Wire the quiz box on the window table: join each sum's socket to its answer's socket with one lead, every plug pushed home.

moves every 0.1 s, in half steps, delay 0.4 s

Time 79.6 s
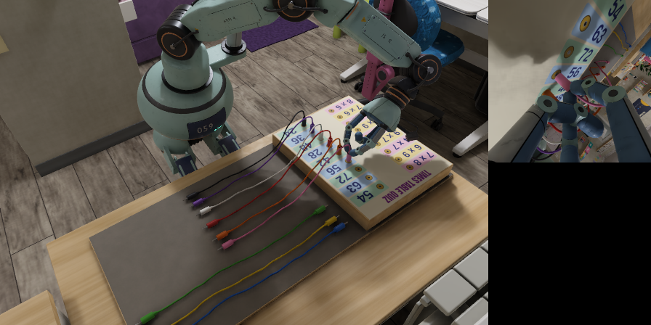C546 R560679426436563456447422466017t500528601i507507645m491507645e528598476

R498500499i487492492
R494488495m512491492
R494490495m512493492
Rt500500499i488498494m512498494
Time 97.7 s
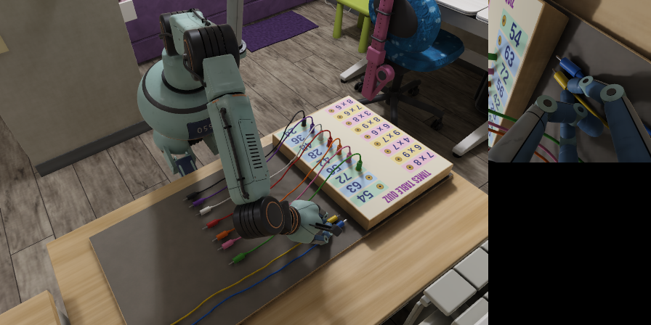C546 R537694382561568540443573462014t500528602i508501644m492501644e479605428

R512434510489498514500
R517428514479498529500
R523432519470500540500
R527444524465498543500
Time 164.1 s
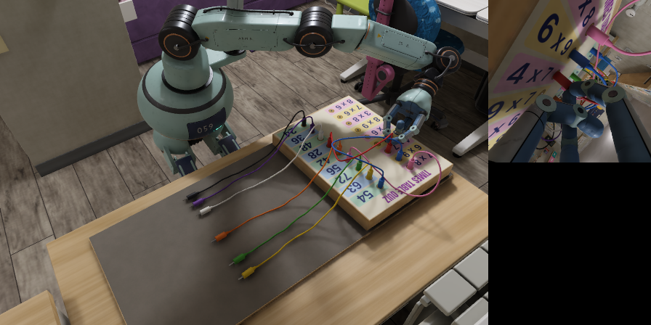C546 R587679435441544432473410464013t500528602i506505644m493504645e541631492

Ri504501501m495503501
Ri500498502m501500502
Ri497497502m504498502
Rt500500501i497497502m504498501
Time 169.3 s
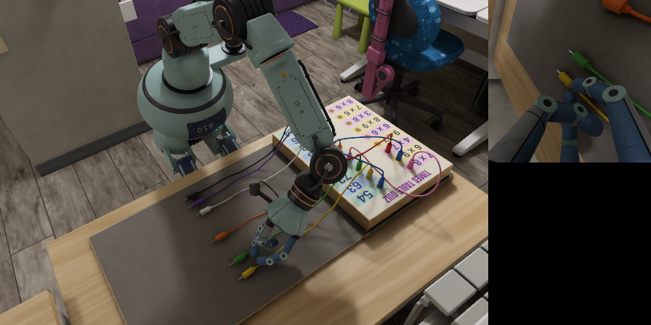C546 R497688359439568459556573538019t500528602i510506646m489506646e496594442

R500514500
Rt500500501i501501501m501500501
Ri501504501m501503502
Ri501507502m501506503
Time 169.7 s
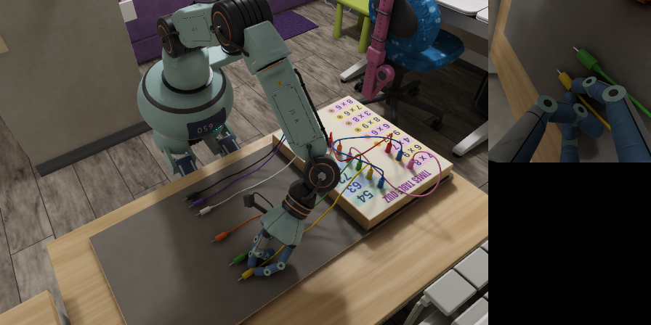C546 R495693355442568456554573541019t500528601i510506646m489506646e495596440

Ri501510503m501508504
R497508500i500512503m500511503
Rt500500499i500514503m498512503
hold
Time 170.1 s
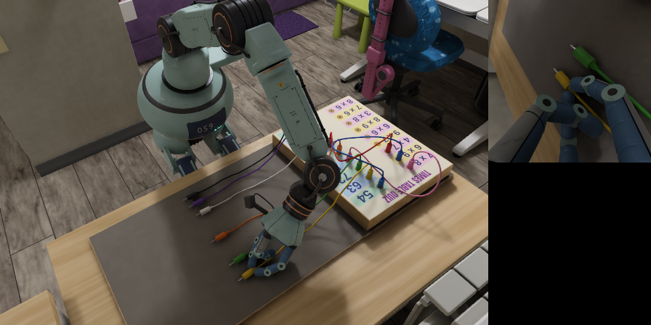C546 R495693355442568455554573541017t500528602i510503646m490503646e495596440

Ri489495493m510495493
Ri485492490m513493491
hold
Rt500500501i488498493m510498494
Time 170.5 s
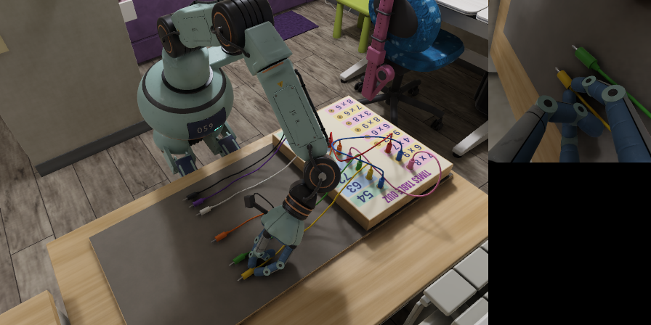C546 R495693355442568455554573541018t500528601i510505647m491505647e495596440

Ri489500494m510500495
Ri490500495
Ri490499495
Ri490498494
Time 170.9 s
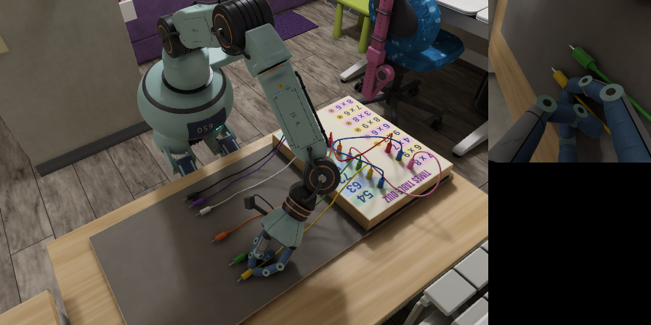C546 R495694355442568456554573541014t500528602i508500644m492500644e495597440

Rt500500499m509500495
hold
hold
hold
hold
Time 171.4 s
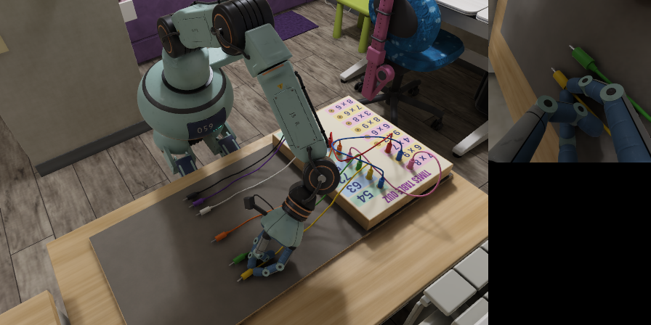C546 R495694355442568456554573541014t500528602i508500643m492500644e495597440

R505478504504500495500
R509450508506500489500
R511424512507506482500
R514408514505512478500
R517398517495524475500
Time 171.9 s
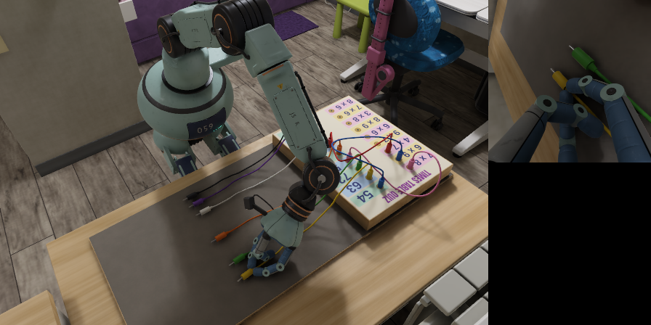C546 R495694355442569456555573542014t500528601i508500643m491500644e495595440

R519396518485536475500
R522402520478542477500
R528410526474544479500
R536426535475544480500
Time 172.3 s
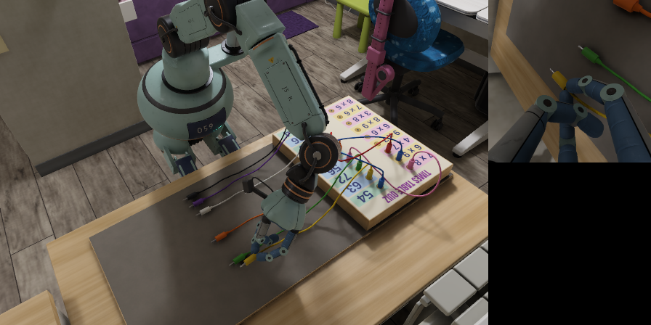C546 R498677358450577461567563540014t500528601i508499643m491500644e490582447

R547434543475544480500
R555450553475544480500
R560466559475544480500
R565482563474544481500
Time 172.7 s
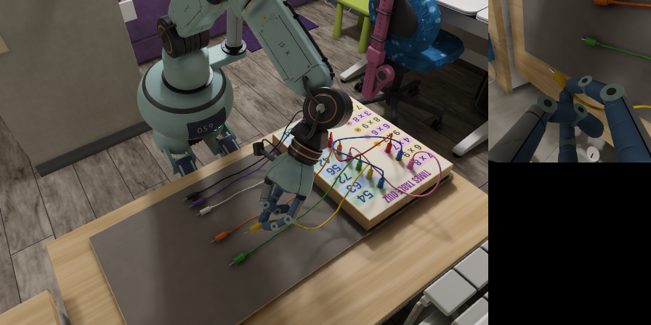C546 R504656364452579462585553505014t500528601i508499643m491500644e489573454

R566492564474544481500
R568498566475544480500
R566500564474544479500
R566500564474544479500
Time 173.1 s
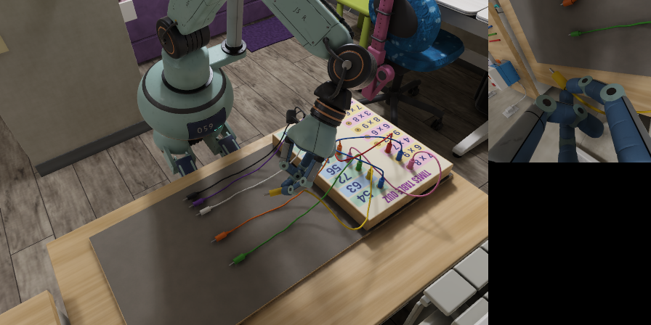C546 R516646376452579463587537467014t500528601i508499643m491500644e492569461

R568502566475544477500
R568502566475544477500
R568502563475544480500
R568500563475544480500
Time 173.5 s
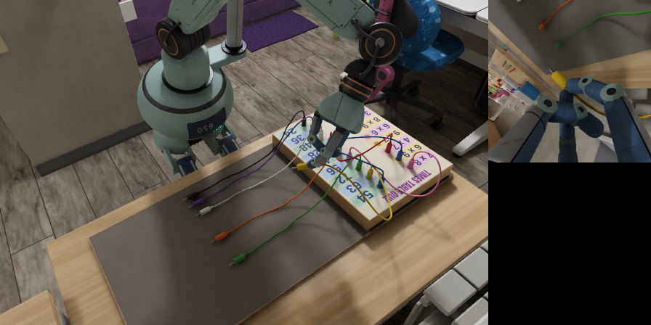C546 R531646390452579462574514435014t500528601i508499643m491500644e498570466

R568500566474544479500
R566500564474542479500
R566502564475544480500
R566502564475544480500
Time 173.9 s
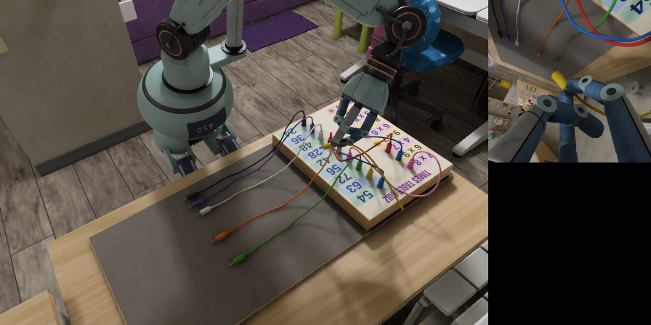C546 R546646404452579462549488413014t500528601i508499643m491500644e506573471

R568502566474544479500
R568500566474544479500
R568502566474544479500
R566504564474542479500
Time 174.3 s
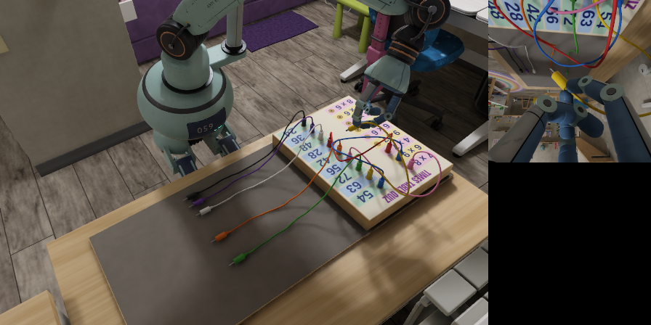C546 R561646418452579462515465408014t500528601i508499643m491500644e514578476

R566506564474542479500
R566514564475544480500
R566530561475542480500
R552562550477536484500
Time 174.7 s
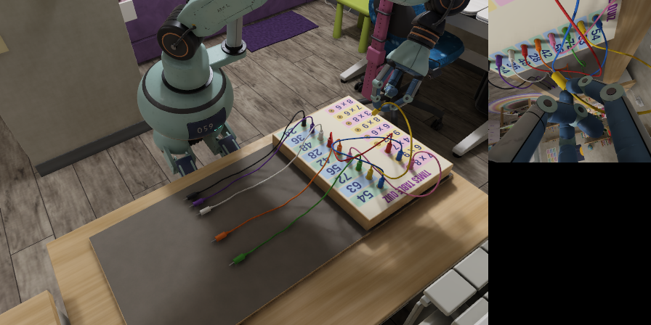C546 R576646433452579462478447418014t500528601i508499643m491500644e525588482

R535592536480528489500
R503596505484516500500
R477588481487506507500
R460554467488500511500
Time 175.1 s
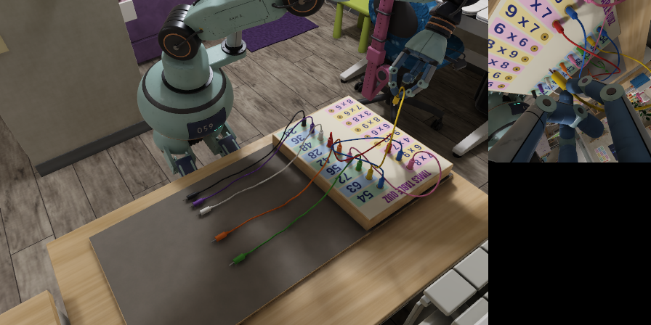C546 R590651447453579462446440441014t500528601i508499643m491500644e537609490

R457528465490498512500
R466510469492500509500
R477502481495500506500
R488498490
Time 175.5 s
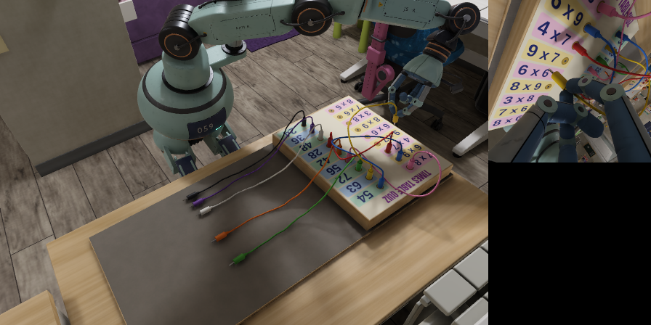C546 R589670446447574458442432455014t500528601i508499643m491500644e537612489

R497500497
hold
hold
hold
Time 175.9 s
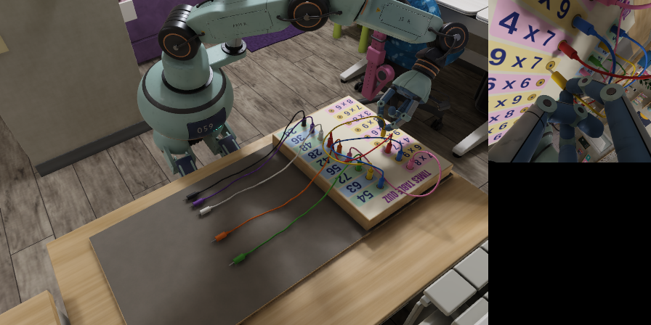C546 R582672441443568454447427458014t500528601i508499643m491500644e536609487

hold
R496508499496500505500
R493516497492502506500
R490518497493502505500
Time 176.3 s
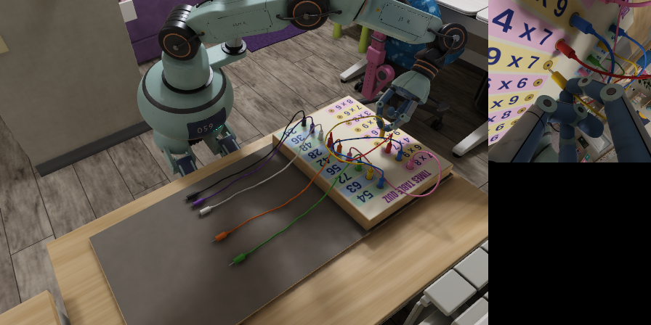C546 R582672441443568454447427458014t500528601i508499643m491500644e536609487

R488514498
R493512499
R500510500
hold
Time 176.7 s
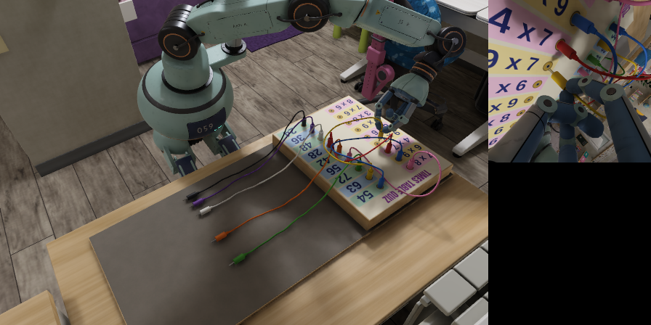C546 R581674440440564452449424461014t500528601i508499643m491500644e536611487

hold
hold
R500504500
hold
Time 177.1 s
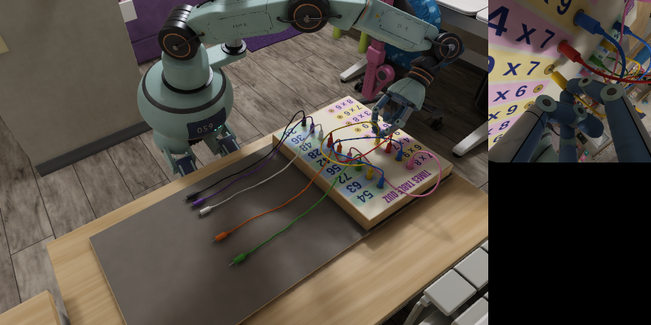C546 R580676440440564452449423462014t500528601i508501643m491501644e536611487

hold
hold
R503510500
R506516502
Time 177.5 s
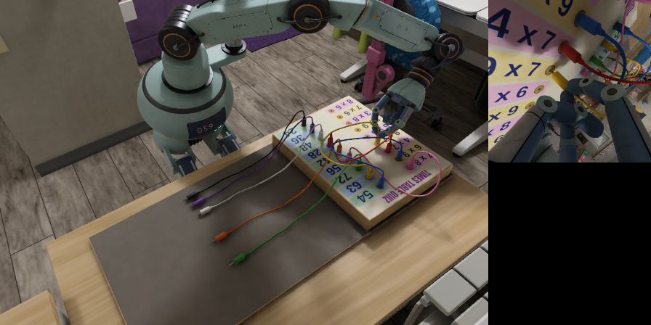C546 R580676440440564452449423462014t500528601i508501643m491501644e536611487

R506520502
R505520504
R503522503t500500501
R503522503
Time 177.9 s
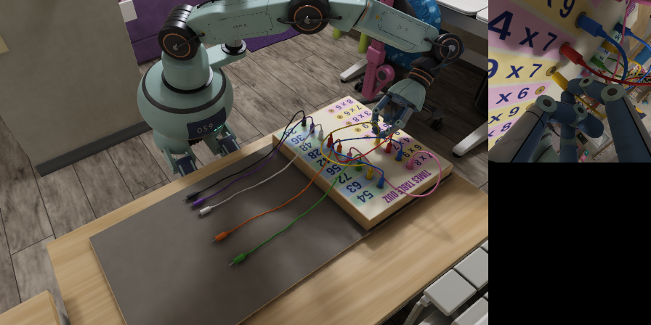C546 R581678440440564452449423462015t500528601i508502644m491503644e537613487

Rt500500499i490493494m509495495
R502512501m509493494
R498500499i490491493
R494490495m509492494
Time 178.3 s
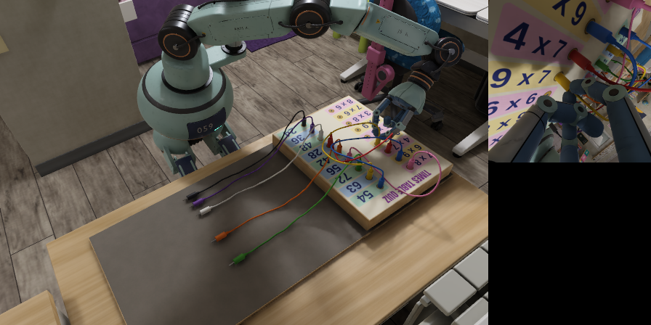C546 R582680441440564452449423462016t500528602i508505644m491506644e538615487

R495490496
hold
R500498500t500500502i489497493m510498494
Ri489496493m510497494
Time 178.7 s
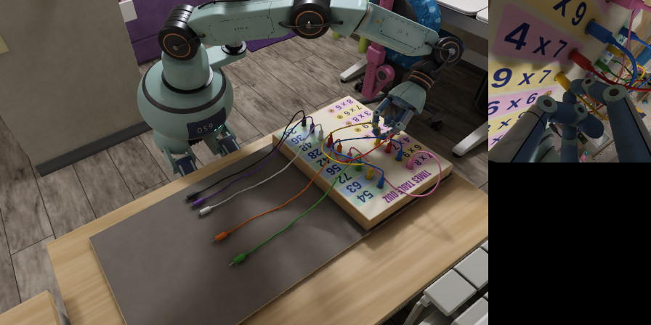C546 R581679440440564452449423462014t500528601i508501643m491502644e537614487

Ri506504501m494504501
Ri510507503m490507503
Rt500500498i513509503m487509503
Ri505505503m495505503
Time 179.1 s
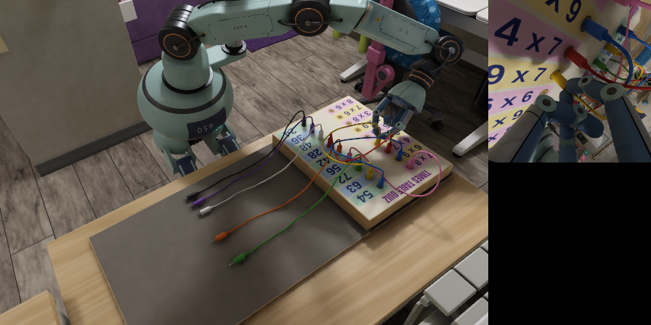C546 R581678440440564452449423461014t500528602i508499642m492499643e537613487

Rt500500499i497501501m504501501
Ri493499501m508499500
Rt500500501i493499501m507498500
Rt500500501
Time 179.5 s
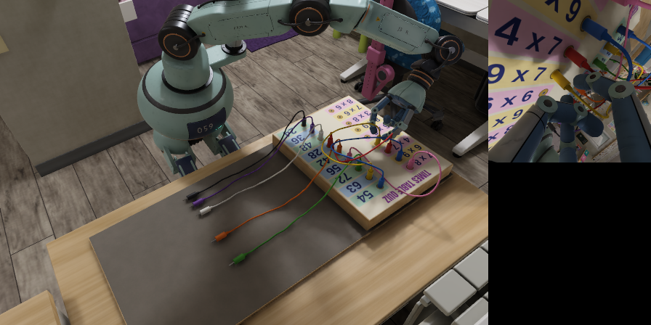C546 R581678440440564452449423461029t500528601i518506645m481507646e537613487

Rt500500501
Rm501500500
hold
hold
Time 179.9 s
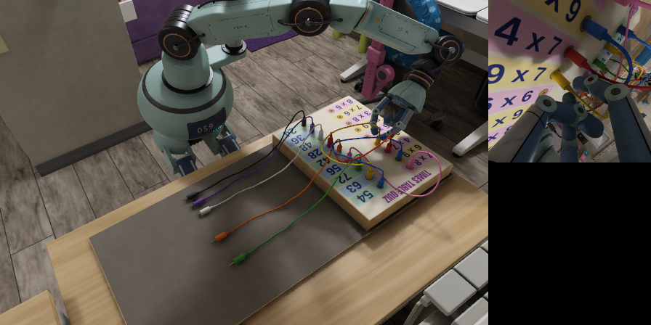C546 R581678440440564452449423461020t500528602i511506647m489506646e537613487

Rt500500499
R502496501
R509480508
R514456514502498501500
R504428511505496504500t500500501
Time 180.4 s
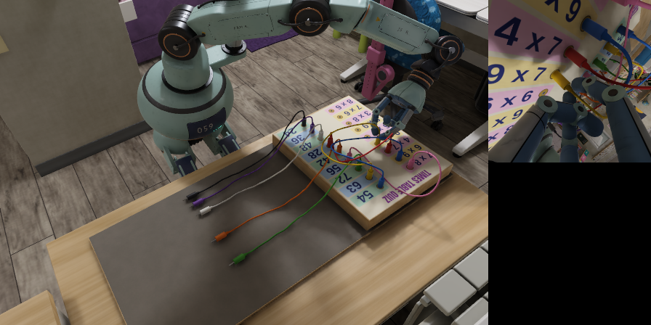C546 R581678440440564452449423461019t500528602i510505647m489506646e537613487

R487408503509490508500
R465408492519480515500
R446422484529470524500
R431442480534466528500
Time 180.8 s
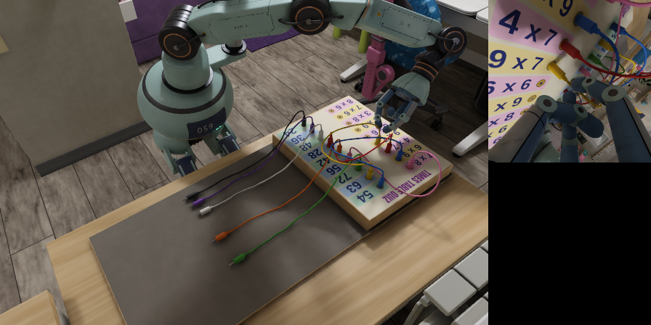C546 R583669442440564452450423459019t500528601i510505647m489506646e537610488

R425466478535466526500
R422482478535464526500t500500499
R420490478535464526500
R418494477537464527500
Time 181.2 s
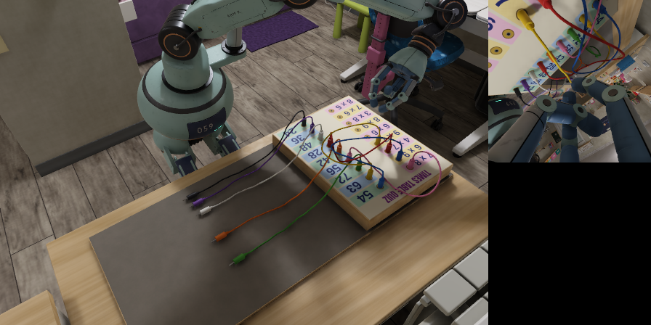C546 R572652440440564452473428437019t500528602i510505647m489506646e527590486

R416498476537466527500
R419498476535466526500t500500501
R419498476535464526500
R416498476535464526500
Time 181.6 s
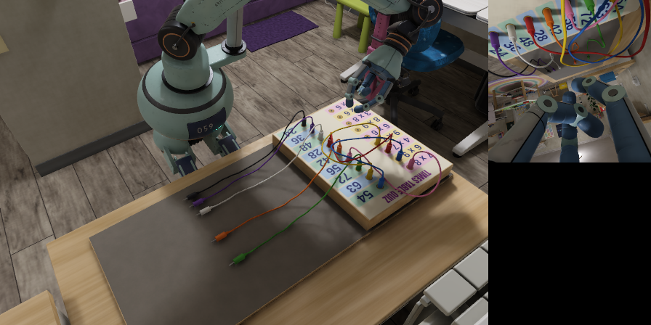C546 R554649435440565453507446416019t500528601i510505647m489506646e514574483

R418500477535464526500
R418500477537464525500
R416498476538464526500
R416498476535462526500t500500499
